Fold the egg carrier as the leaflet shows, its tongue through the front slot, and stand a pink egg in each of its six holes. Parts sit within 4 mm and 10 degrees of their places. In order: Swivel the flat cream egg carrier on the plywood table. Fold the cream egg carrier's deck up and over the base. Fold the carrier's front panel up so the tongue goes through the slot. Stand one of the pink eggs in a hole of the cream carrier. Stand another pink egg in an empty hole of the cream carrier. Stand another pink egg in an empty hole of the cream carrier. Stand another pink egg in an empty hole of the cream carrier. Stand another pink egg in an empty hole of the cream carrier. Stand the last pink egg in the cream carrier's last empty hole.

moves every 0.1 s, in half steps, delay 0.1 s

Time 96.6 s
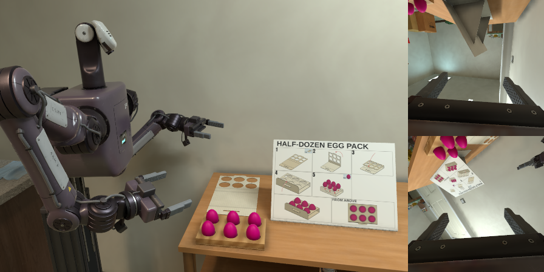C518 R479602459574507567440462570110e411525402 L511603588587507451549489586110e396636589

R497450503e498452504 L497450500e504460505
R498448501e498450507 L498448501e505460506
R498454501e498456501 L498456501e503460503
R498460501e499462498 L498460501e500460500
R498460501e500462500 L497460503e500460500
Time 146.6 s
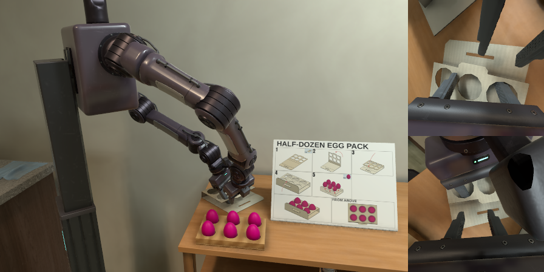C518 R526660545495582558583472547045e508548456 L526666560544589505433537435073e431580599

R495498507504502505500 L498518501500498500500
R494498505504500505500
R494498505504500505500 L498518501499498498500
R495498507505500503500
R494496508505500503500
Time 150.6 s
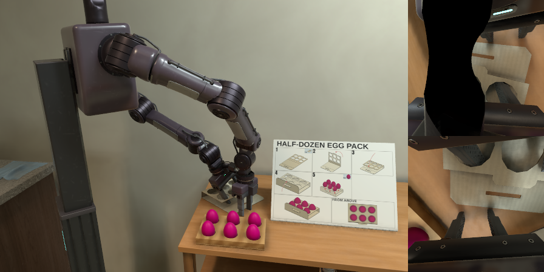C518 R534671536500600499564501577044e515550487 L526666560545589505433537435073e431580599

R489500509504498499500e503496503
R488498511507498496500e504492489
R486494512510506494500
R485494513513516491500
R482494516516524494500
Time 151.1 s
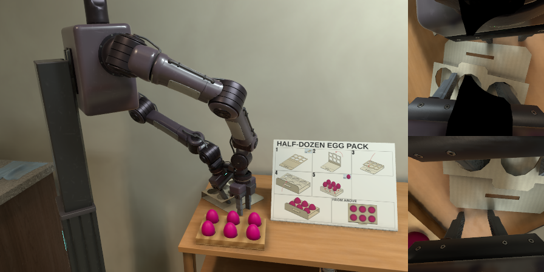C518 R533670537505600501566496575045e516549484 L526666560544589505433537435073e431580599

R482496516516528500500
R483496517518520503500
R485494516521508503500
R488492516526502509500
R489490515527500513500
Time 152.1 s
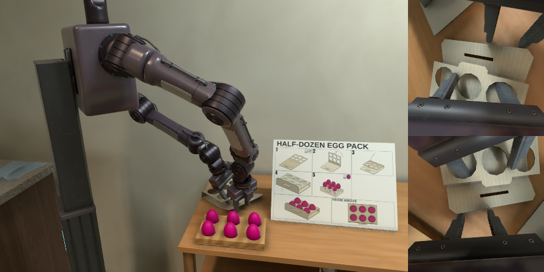C518 R531667539501593536581478554044e512548464 L526666560545589505433537436073e431580599

hold
hold
hold
hold
R492492512507502502500 L497520503499498493500
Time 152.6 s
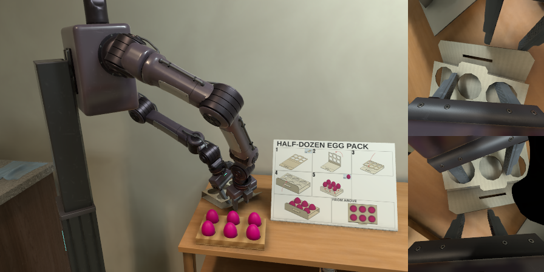C518 R530665540500590543582475552044e510548461 L526666560545589505433537435073e431580599

R488486516511504501500 L495520504498496489500
R486484518514504501500 L495520504497496487500
R486484518515502502500 L495520504498496489500
R489486515513502502500 L495520504498496489500
R492490512508502503500 L495522504498496489500
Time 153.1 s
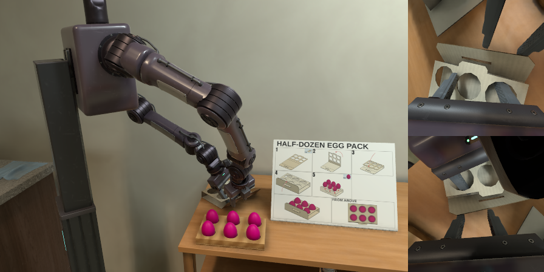C518 R528662542501586551583471548044e509548458 L526666560550586502436539433073e428581602

hold
hold
hold
R498496504504496502500 L498524501502498499500
R497494505508494503500 L498524501500500500500
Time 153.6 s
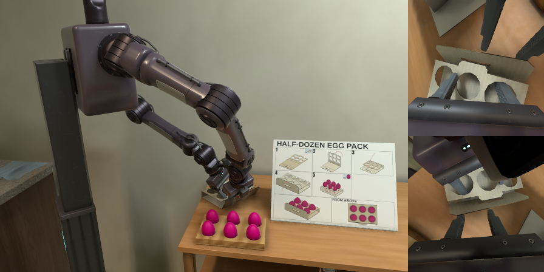C518 R527661544500584554584471546045e509548457 L526665560553585501438539432073e427581604

R498494504507498505500 L498524501500500500500
R498496504504502505500 L498524501
R497496505504504505500 L498524501502500499500
R494498505505504506500
R495498507505502506500 L498524501503498500500
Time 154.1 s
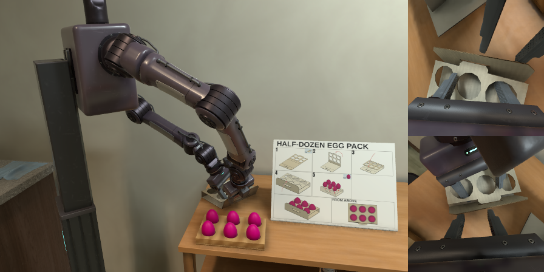C518 R526660545496582558584472546045e508548457 L526666560552586498437537432072e427581603

R495498507505500503500 L498524501503498500500
R495498507505500503500 L498524501502500499500
R495498507504500505500
R494498508504500505500 L498524501502498496500
R491498511 L497524503502496493500
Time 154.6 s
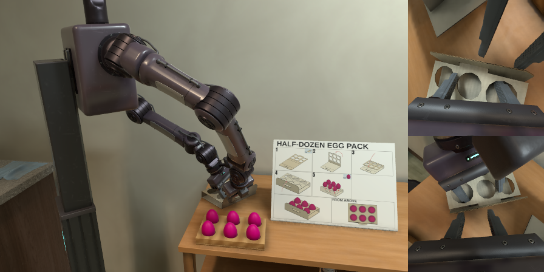C518 R525659546494579561586473544045e508549457 L526666560551586498436536432072e428581603

R491498511 L497524503502496493500
R492500512501500502500e504498507 L497524503502496493500
R492500512 L497524503501496492500
R494500511 L497524503501496492500
R494500508
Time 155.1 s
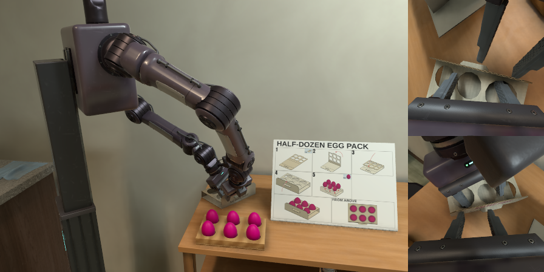C518 R523659548493578562586474543044e508549458 L526666560554584497438537431072e426582604

hold
hold
R491500511 L498520501503496495500
R489500512 L496516501505496493500
R488500513 L497514500505496493500
R488500516 L497514500
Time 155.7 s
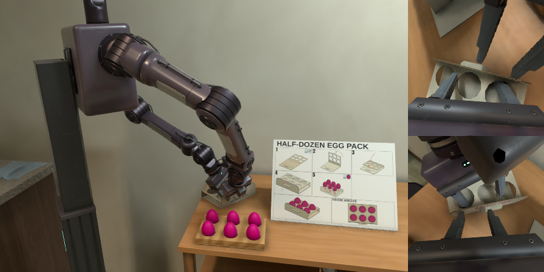C518 R523659549493578562586474544044e508549458 L526665560556583497439539431073e425582605

hold
L498514501
hold
hold
R499490496504500502503 L491494502
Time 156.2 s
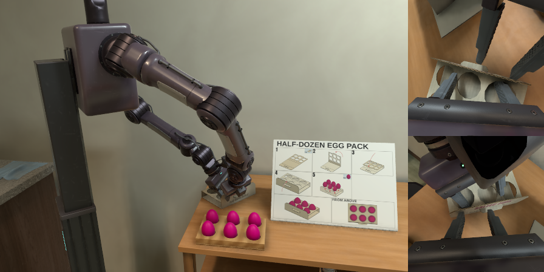C518 R523660549493579561586474544044e508549458 L526665561557582498440539430073e424582606

R510478475503500500500 L481474503
R515462447499502498500 L466450503
R501450435496506498500 L448434508
R492460448494516500500 L436440527e451492559
R486478469494528505500 L433452548501498502500e446488563
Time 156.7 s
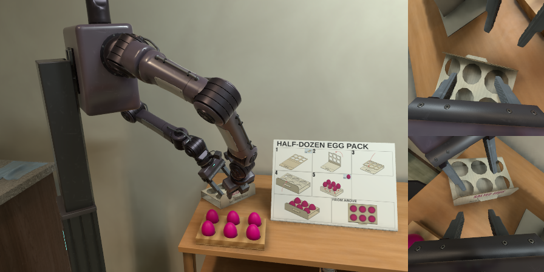C518 R525651538495579561587474541047e506542449 L517654562558582499441541430074e417583613

R483492480494532508500 L433470566500498503500
R481496482492532507500 L437482577498498504500
R479496482492534507500 L437484577
R476496479494534508500 L434484574500500503500
R473496478495532507500 L434484574501500504500
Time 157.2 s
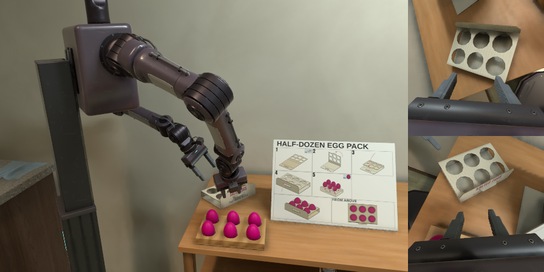C518 R519648532509584554598483510047e501538440 L497647583555584499440539429074e395576632

R473496478494532505500 L439484572
R474498480492534507500 L446488563500498503500
R477498480492534507500 L457492551
R476496481492532507500 L477494528
R474496480494532508500 L491498508
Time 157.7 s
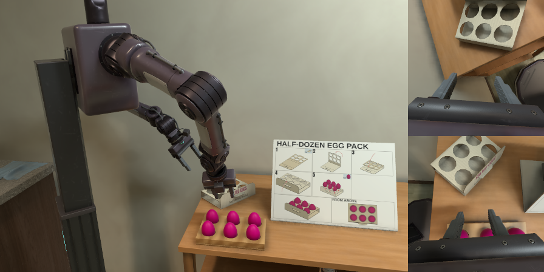C518 R514648526519587545598488483047e498537437 L485643597553585500440537429074e383568640

R475496477495532507500
R476498476494532505500e499498498
R475496477492532507500e501498502
R472496480492532507500
R470498478492534507500
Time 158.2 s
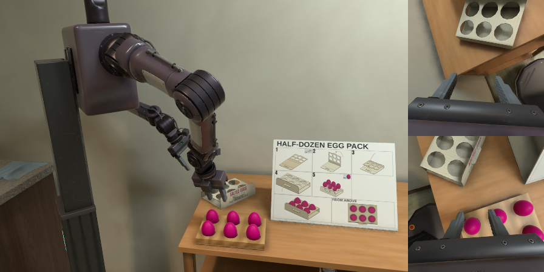C518 R506647519526592531587492451047e497536435 L485643597553585500440537429074e382567641

R469498477494534508500
R473502478494532508500
R479506482494532505500
R484510488494532505500
R489512491492530507500
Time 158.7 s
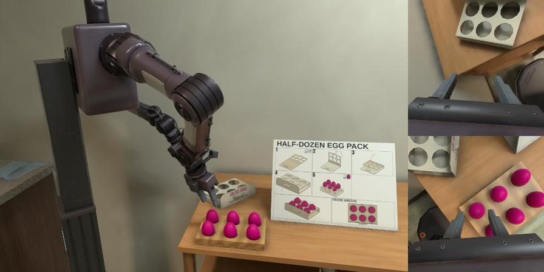C518 R500648514527595517567494426047e497539436 L485643597553585500440537429074e382568641

R496506495495518504500
R497502497498506501500
hold
hold
hold
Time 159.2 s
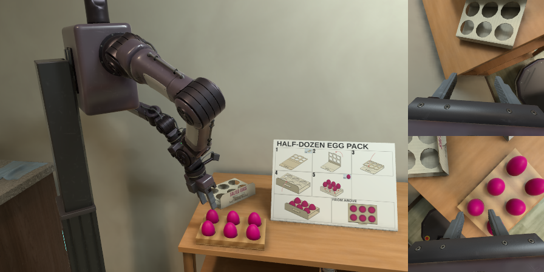C518 R500649513527596513561494421047e497541438 L485643597553585500440537429074e382568641

hold
L497500500
R496500501 L496500501
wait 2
R497498500
hold
R501506502496500498507
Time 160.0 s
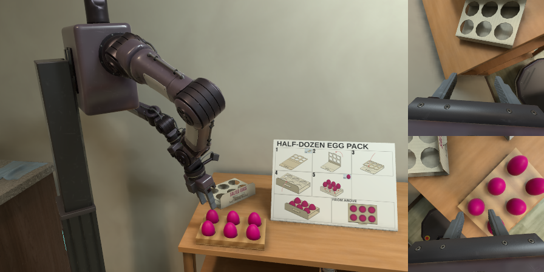C518 R499649514527596513561494421047e497541438 L484644597553585500440537429074e382567641

R504522505489502496500
R508534506487502498500e519536540
R510542505
R511538504
R506530500
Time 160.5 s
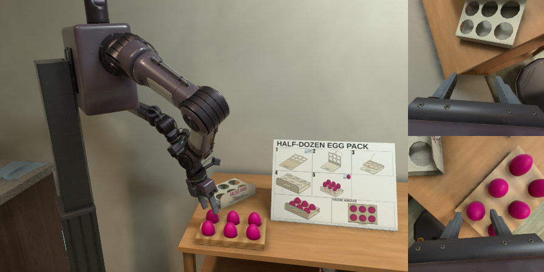C518 R502656515528596506560487421054e500547444 L485644598553585500440537429074e382567641

R503518500
hold
hold
R497500500
hold
hold
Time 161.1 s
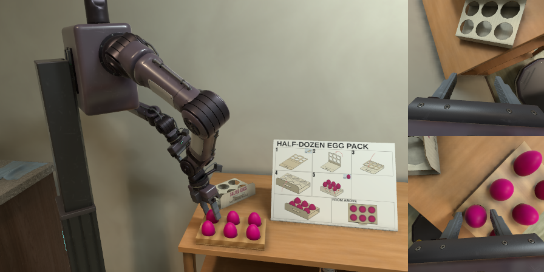C518 R503661515528596506560487421054e500549446 L484644598553585500440537429074e382567641

R499498498500500500497
hold
hold
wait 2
R498500501500500500497
hold
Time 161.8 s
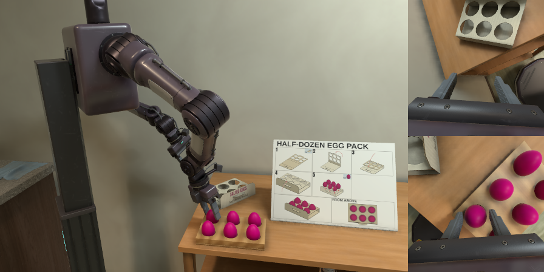C518 R503661515528596506560487421048e500549446 L484644598553585500440537429074e382567641

R497498500500500500497
hold
R499498498499500498497
hold
hold
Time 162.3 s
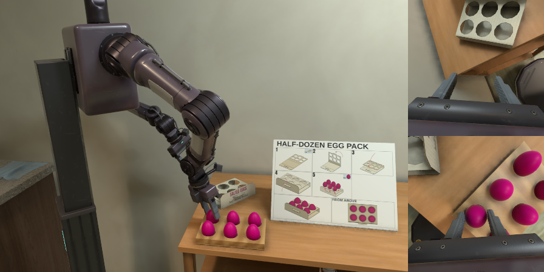C518 R503661515528596506560487421044e500549446 L484644597553585500440537429074e382567641

R497486500
R497464500
R500440503
R501418510
R506422532503498500500e514486509
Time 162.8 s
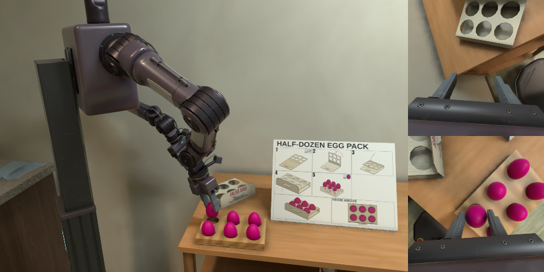C518 R503651516528596506560487421044e500546444 L485644597553585500440537429074e382567641

R513444563504492502500
R520470589505486503500
R522492598505484503500
R520502599505486503500
R519504598505486503500
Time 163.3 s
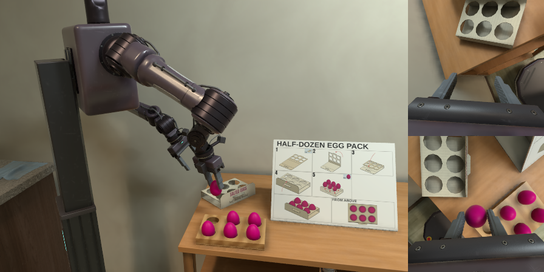C518 R508641536525596513568492428044e505549453 L485644598553585500440537429074e382567641

R520504599507486502500e522522577
R520504599507486502500e519516576
R519504598507486502500e513516576
R521504596507486502500e511512576
R518504585504486502500
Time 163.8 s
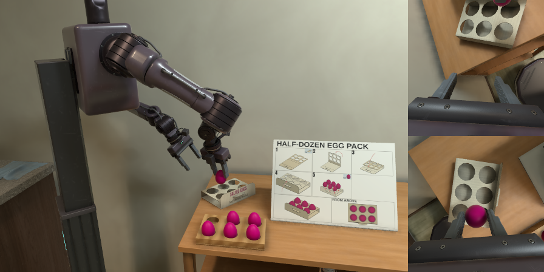C518 R513643564520596521578498437044e510556474 L484644598553585500440537429074e382567641

R514502570504488502500
R508500546
R505498517503498500500
hold
R498498494
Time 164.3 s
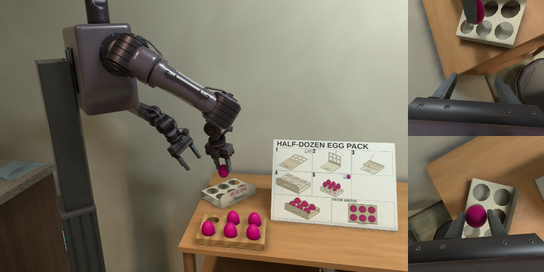C518 R517644578517595525582500443044e511557487 L484644598553585500440537429074e382567641

R497498497
hold
hold
R500498497
hold
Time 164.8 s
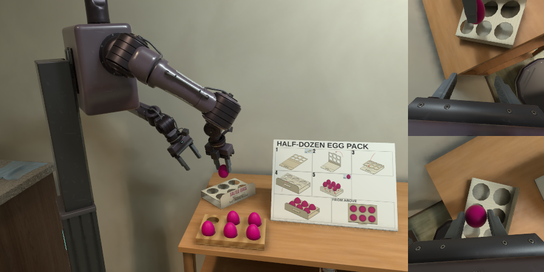C518 R516644578517595525582501443044e511557487 L484644598553585500440537429074e382567641

hold
hold
R496522498495500504500
R496546498490500506500
R496560498
R497562500497500503500
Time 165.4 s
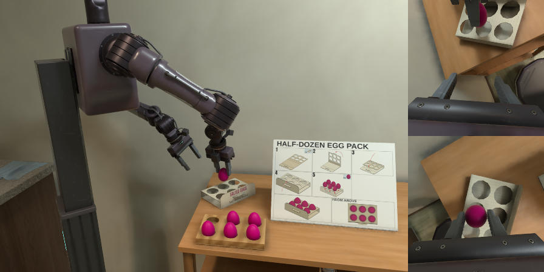C518 R516649577514597522582501443044e510559490 L484644598553585500440537429074e382567641

R497552497
R497534497
R500518494
R502506496
R500500497
